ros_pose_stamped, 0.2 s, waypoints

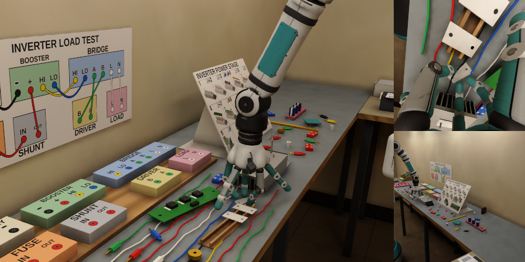R 538 108 15, 0 0 -100, 98 -19 0, 28, tips 0 -22 146, 113 -36 129, 13 19 146, -13 18 147, -113 -37 129. Base. Camera -124 954 523, 68 -67 -30, -69 -72 5
pose: {position: {x: 0.5379, y: 0.1077, z: 0.0149}, orientation: {x: -0.772, y: -0.636, z: 0.001, w: 0.001}}
gripper: {position: 0.0284}
thumb: {thumb_x: 0.0000, thumb_y: -0.0220, thumb_z: 0.1463}
index: {index_x: 0.1130, index_y: -0.0362, index_z: 0.1289}
middle: {middle_x: 0.0133, middle_y: 0.0185, middle_z: 0.1464}
ring: {ring_x: -0.0128, ring_y: 0.0178, ring_z: 0.1466}
little: {little_x: -0.1126, little_y: -0.0368, little_z: 0.1294}
base: {forward: 0.0000, left: 0.0000, turn_left: 0.000}

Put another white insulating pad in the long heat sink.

pose: {position: {x: 0.5376, y: 0.1079, z: 0.0148}, orientation: {x: -0.772, y: -0.636, z: -0.004, w: 0.000}}
gripper: {position: 0.0051}
thumb: {thumb_x: 0.0000, thumb_y: -0.0154, thumb_z: 0.1464}
index: {index_x: 0.1135, index_y: -0.0369, index_z: 0.1288}
middle: {middle_x: 0.0086, middle_y: 0.0123, middle_z: 0.1466}
ring: {ring_x: -0.0090, ring_y: 0.0127, ring_z: 0.1467}
little: {little_x: -0.1125, little_y: -0.0368, little_z: 0.1295}
